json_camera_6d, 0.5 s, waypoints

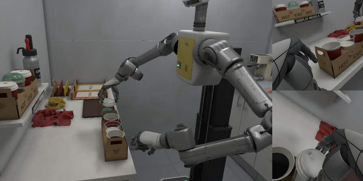R -163 63 1308, -2 95 32, -100 -1 -3, 69, tips 12 10 134, 25 96 136, 6 96 135, -12 92 131. L 24 256 955, -29 66 70, 91 42 -2, 47, tips 12 -8 134, 16 -94 136, 6 -47 81, -11 -36 72. Base. Camera 1505, 2 -95 -31
{"right": {"position": [-0.163, 0.063, 1.308], "rotation": [0.024, 0.319, -0.947, -1.000, -0.010, -0.028], "gripper": 0.069, "thumb": [0.012, 0.010, 0.134], "index": [0.025, 0.096, 0.136], "middle": [0.006, 0.096, 0.135], "ring": [-0.012, 0.092, 0.131]}, "left": {"position": [0.024, 0.256, 0.955], "rotation": [0.308, -0.626, 0.717, 0.907, 0.421, -0.023], "gripper": 0.047, "thumb": [0.012, -0.008, 0.134], "index": [0.016, -0.094, 0.136], "middle": [0.006, -0.047, 0.081], "ring": [-0.011, -0.036, 0.072]}, "base": [0.000, 0.000, 0.000]}

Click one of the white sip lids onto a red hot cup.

{"right": {"position": [-0.127, 0.116, 1.147], "rotation": [0.131, 0.315, -0.940, -0.991, 0.025, -0.129], "gripper": 0.055, "thumb": [0.008, 0.025, 0.133], "index": [0.025, 0.087, 0.136], "middle": [0.006, 0.089, 0.135], "ring": [-0.012, 0.092, 0.131]}, "left": {"position": [0.024, 0.256, 0.955], "rotation": [0.309, -0.626, 0.716, 0.907, 0.421, -0.023], "gripper": 0.047, "thumb": [0.011, -0.008, 0.134], "index": [0.016, -0.094, 0.135], "middle": [0.006, -0.046, 0.080], "ring": [-0.011, -0.036, 0.072]}, "base": [0.000, 0.000, 0.000]}
